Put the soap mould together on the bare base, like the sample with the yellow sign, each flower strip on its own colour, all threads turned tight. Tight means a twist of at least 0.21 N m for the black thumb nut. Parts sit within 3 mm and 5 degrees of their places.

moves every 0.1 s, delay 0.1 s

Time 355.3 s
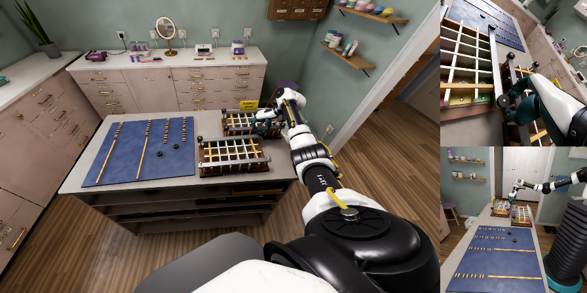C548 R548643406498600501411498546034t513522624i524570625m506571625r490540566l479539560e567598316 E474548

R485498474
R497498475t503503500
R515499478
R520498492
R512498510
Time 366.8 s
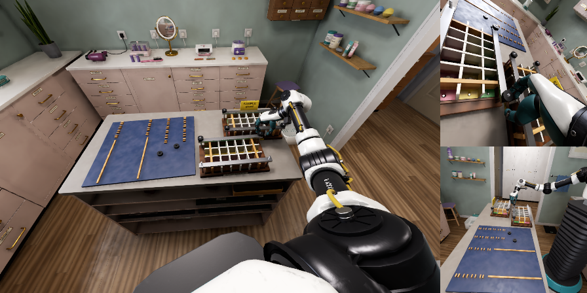C548 R555643406497600501411497546035t515523624i524575626m506570625r490540566l479539560e568595318 E474548

R474498496i500498499
R485497480
R489498473
R484498475t502501500
R491498482t502503500
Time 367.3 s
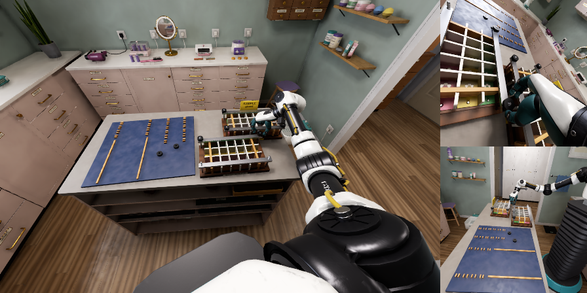C548 R546643401498600501411498546036t514520624i523570625m506571625r490540566l479539560e571601311 E474548

R506498490t501502500
R515498502t500501500
R515499512
R507499511
R502498505
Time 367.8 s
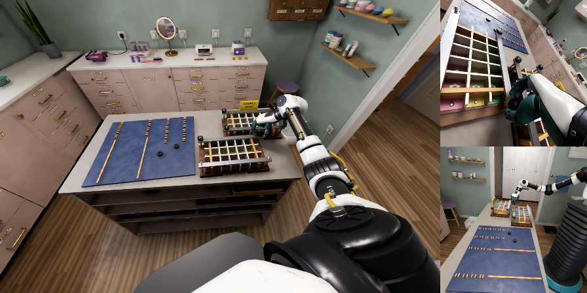C548 R549643401498600501411497546033t515523624i523571625m506571625r490540566l479539560e571599313 E474548

hold
hold
hold
hold
hold
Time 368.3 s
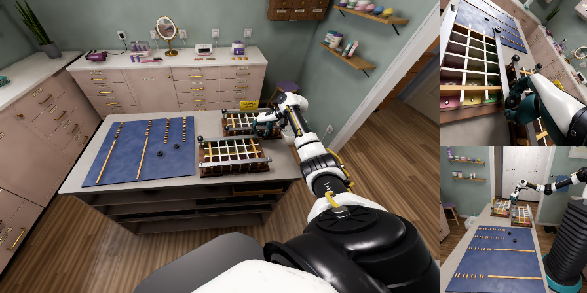C548 R550643402498600501411498546033t515523624i523571625m506571625r490540566l479539560e571599313 E474548

R496499492
R493499484
R498500478
R505498480
R507498495
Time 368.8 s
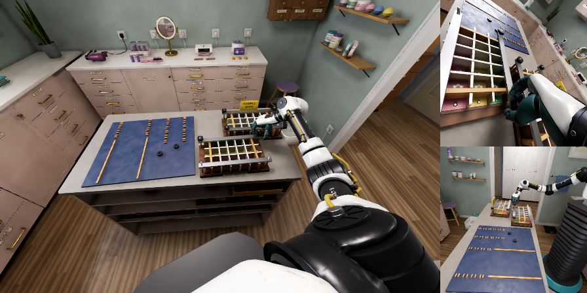C548 R549643396498600502411498546035t515523624i523571625m506574626r490540566l479539560e578601307 E474548

R505498511i500501501
R506498522
R510499523m499495499
R515499520m499493499
R514498517i500498499m499494499
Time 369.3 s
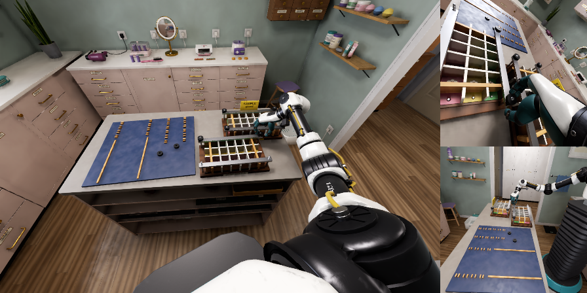C548 R553644403497600501411497546036t515523624i524576626m506571625r490540566l479539560e571597315 E474548

R497497515i499495499m500499500
R477498510i499493499m500502500
R474498496i500498500
R485497481
R489498473i500501500
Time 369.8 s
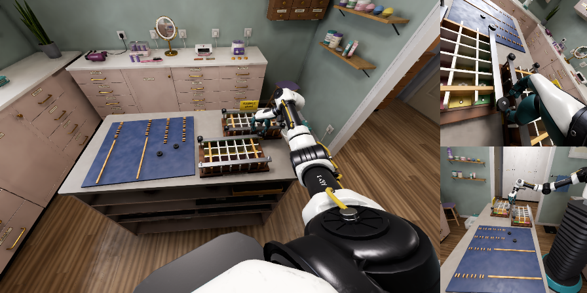C548 R548643405498600501411498546035t512521624i524570625m506571625r490540566l479539560e566598316 E474548

R485498473t503501500
R497498475
R514498477t503504500
R519499492t501501500
R512498509
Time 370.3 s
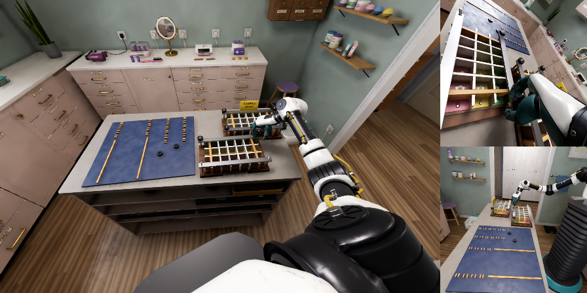C548 R550643396498600501411498546034t516523624i524571625m506573625r490540566l479539560e579601307 E474548

R507498521t499500500
R510498523m499496500
R515499520m499494499
R514498517m500495499
R497498515m500499500
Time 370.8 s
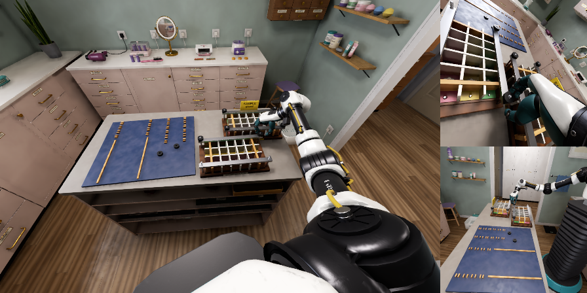C548 R554643405497600501411497546036t515523624i524576626m506570625r490540566l479539560e569596317 E474548

R478498511i499494499m500501500
R475498496i500498500
R485497480
R489498472i500501500
R484498475t503501500
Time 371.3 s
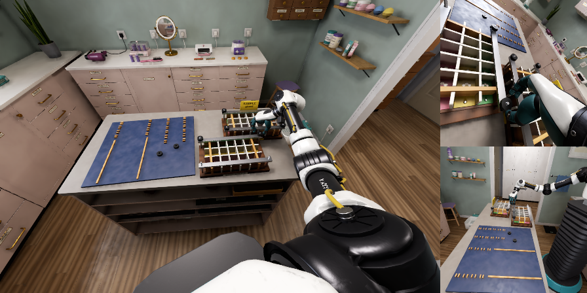C548 R548643402499600501411498546036t512520625i524571625m506571625r490540566l479539560e569600313 E474548

R491498482
R505498490t503503500
R515498502t501501500
R514499512
R507498512t499500500
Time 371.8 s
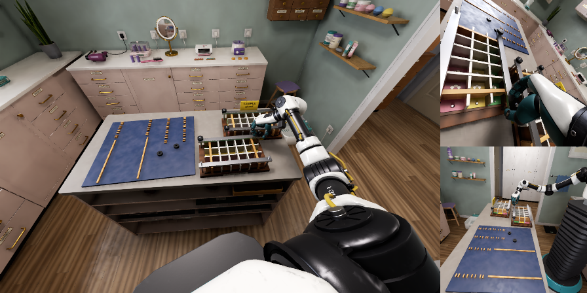C548 R549643401498600501411497546034t516523625i524572625m506571625r490540566l479539560e572600312 E474548

R502498505
hold
hold
hold
hold
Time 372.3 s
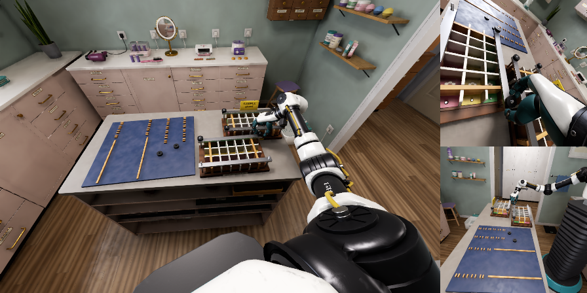C548 R549643402498600501411498546034t515523625i524572625m506571625r490540566l479539560e571599313 E474548

hold
hold
R499498498t500506500i500495500m500494500
Rt500511500i500489500m500489500
Rt500505500i500494500m500495500
Rt501506498i500499499m500498498r500500499l500500499
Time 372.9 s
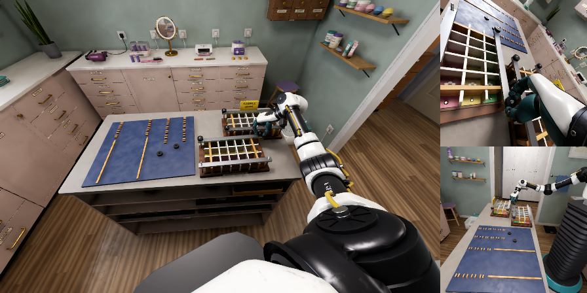C548 R549643402498600501411497546024t515528625i524566626m506566626r490540566l479539560e571599313 E474548

Rt502516494i499495497m500494496r500500497l500500498
Rt503526490i498489496m500489495l501500497
R500497498500501500500m499488495r500500497
R499497498500505500500t502524491i498486496m499487495r500500497l501501497
R499497498500510500500
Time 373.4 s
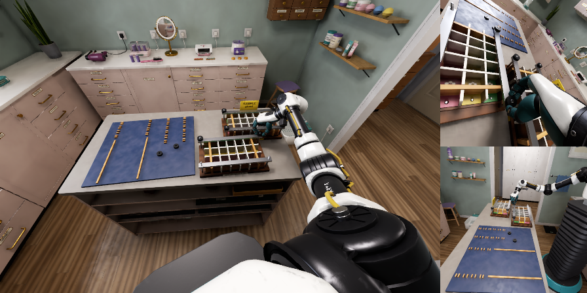C548 R549644402498600501412498548021t515531623i524567625m506566625r490540562l479539556e571600312 E474548

R499497498501514500500r500500497l500500498
R499497498501515500500t503517495i498491498m500491497l500500498
R500497499500515500500i498492498r500501497l500500498
R500497499500515500500l500501498
R499497499500515500500r500501498
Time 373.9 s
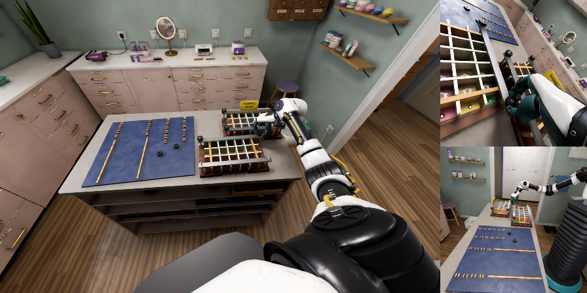C548 R549644402498600501426498567021t515530624i524567625m505566625r490541558l479540553e575603307 E474548

R499497498501515500500
R500497498500515500500i499491497m500492497r499501499l500501499
R500497498500514500500
R499497499500509500500
Ri498490498r500501499l500501499
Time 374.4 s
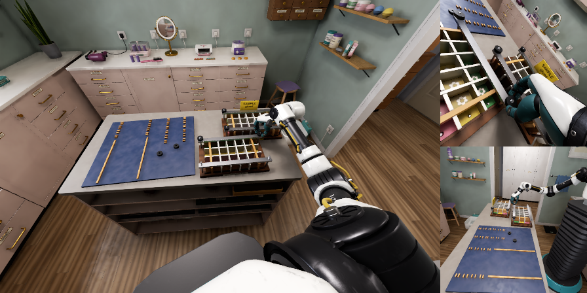C548 R549644402498600502443498582021t515530624i524567625m505566625r490542557l478541551e577606303 E474548

hold
Rt502519494m500491497
Rt502521492i498488496m500490496r500501500
Rt502524491i498487496m500489496
Rt503525490m500488495
R500497499500501499500
Ri498487496
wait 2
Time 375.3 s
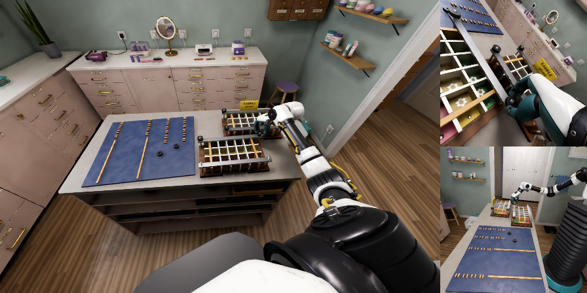C548 R549644402499600502443498582021t515530624i523567625m506565625r490543556l478542551e576606303 E474548

R500497499500505500500
R500496499501511500500
R500497499501514500500
R500497499500515500500
R500497499500515500500
R499497499500515500500
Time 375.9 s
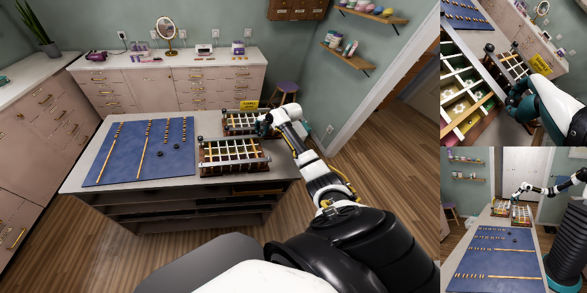C548 R549643402499600502459498591020t515530624i523567625m506565625r490543556l478542551e575609301 E474548

R500497499500515500500
R500497499500514500500
R500496499500509499500
hold
hold
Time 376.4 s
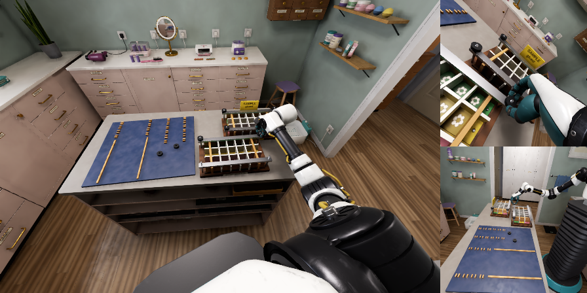C548 R550643402499600502478498597020t515530624i523567625m506565625r490543556l478542551e573611300 E474548

hold
R500497499500506500500
R500497499500511500500
R500497499501514500500
R500497499501515500500
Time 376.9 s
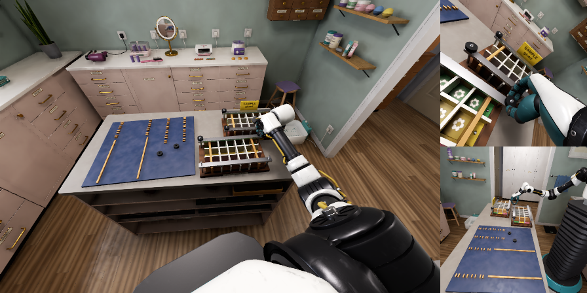C548 R549643402500600502489497599020t515530624i523566625m506565625r490543556l478542551e570613300 E474548

R500497499500515500500t502525491i498486496m500490496
R500496499500515499500
R500497499500515499500
R500497499500514499500
R501497499500509500500
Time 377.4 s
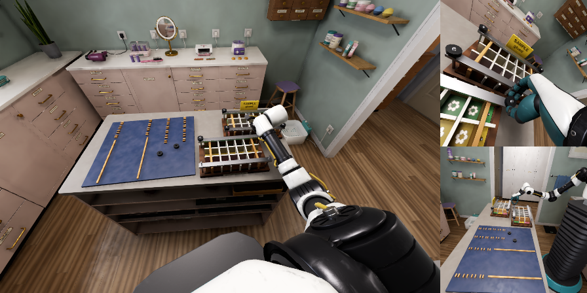C548 R549643402500600503513497599020t514530624i524566625m506565625r490543556l478542551e564616300 E474548

R501497499500504500500
hold
hold
R501497498500506499500
R501497498500511499500
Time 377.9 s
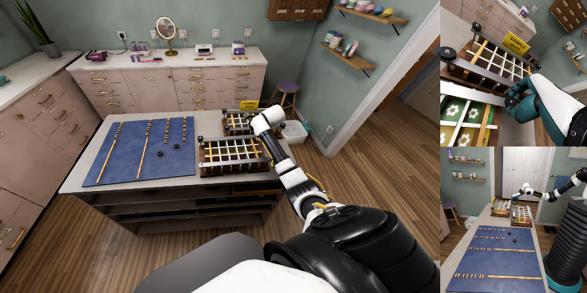C548 R549643402500600503518497598020t513530624i524566625m506565625r490543556l478542551e562616300 E474548

R501497499500514500500t505526490
R501497499500515500500
R501497498500515500500
R501497499500515499500
R501497499500515499500
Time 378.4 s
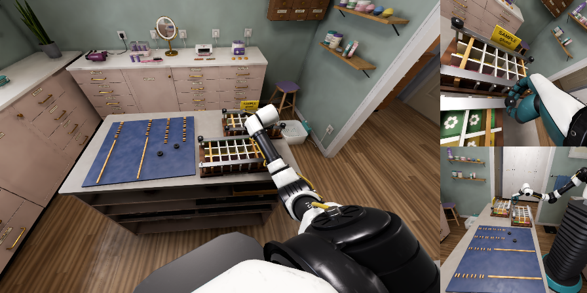C548 R549643402501600503540497592020t513530624i524565625m506565625r490543556l478542551e556618302 E474548

R501497499500514499500
R501497499500510500500
hold
Rt507526490
hold
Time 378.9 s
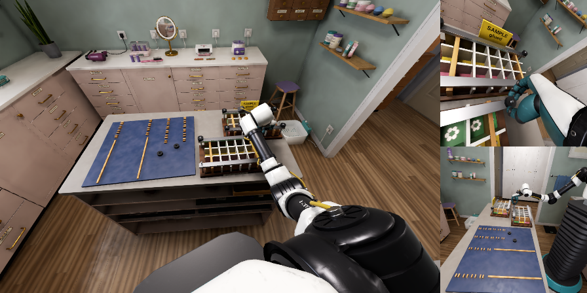C548 R550643402501600503552497585020t513530624i524565625m506565625r490543556l478542551e552618303 E474548

hold
R501497498500506499500
R501497498500511499500
R501497499500514500500
R501497499500515500500
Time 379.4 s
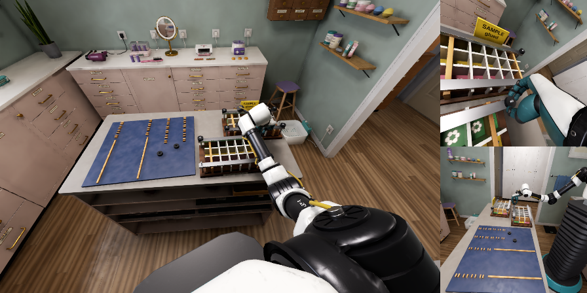C548 R550643402501600503561497579020t513530624i524565625m506564625r490543556l478542551e549618304 E474548

R501497499500515500500
R501497499499515499500
R501497499499515499500t508526490i498487495
R501497498500515500500
R501497498500510500500
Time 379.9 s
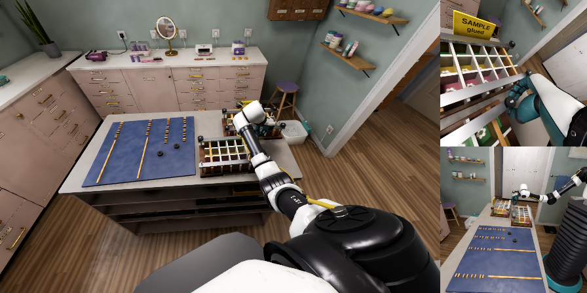C548 R550643402502600502578497563020t513530624i524565625m506564624r490543556l478542551e542616308 E474548

R501497498500505500500
hold
Rt510527490m500491497
hold
R501497499500503499500
R501497499500506499500
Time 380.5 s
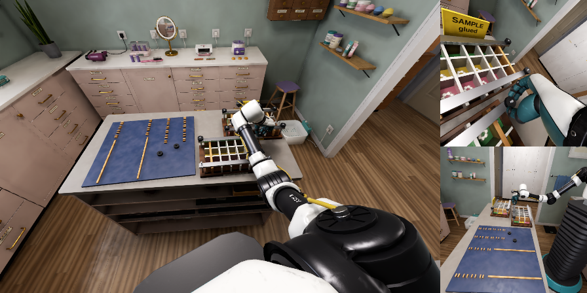C548 R550643402502600502580497560020t513529624i524565625m506564625r490543556l478542551e541615308 E474548

R500497499500509500500
R500497499500511500500
R501497499500512500500
R501496499500512500500t511527490
R501497499500511500500
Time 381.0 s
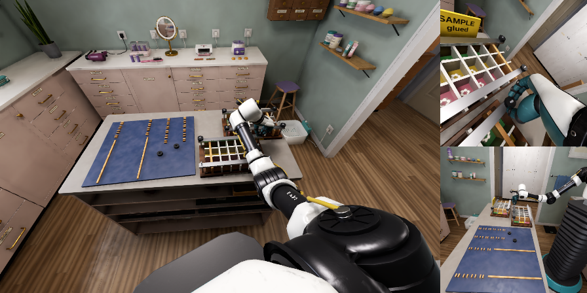C548 R550643402502600501588497548020t512529624i524564625m507564625r490543556l478542551e537613311 E474548

R501497499500511500500
R501497499500509500500
R501497499500506500500t512527489
hold
hold
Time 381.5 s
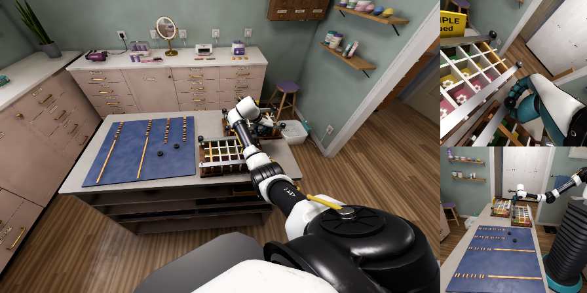C548 R550643402502600501593498536020t512529624i524564624m507564625r490543556l478542551e535611313 E474548

R501497499500505500500t513528489
R501497499500509500500
R501496499500511500500
R501496499500511499500
R501497499500512499500t514528489m499491496
